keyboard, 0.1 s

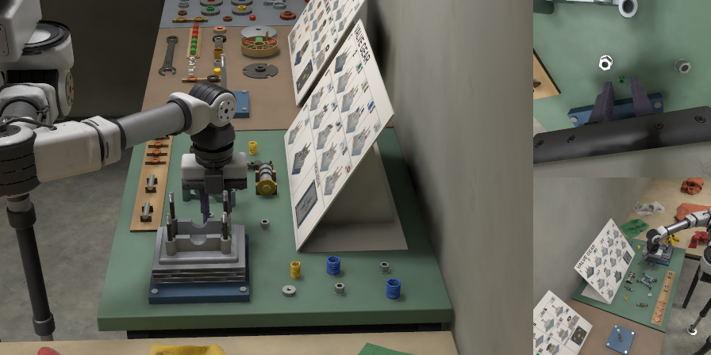R -98 862 1306, 0 100 0, 100 0 3, 25. Base. Camera 890, -1 51 86, 100 1 0

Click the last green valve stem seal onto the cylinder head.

> f6
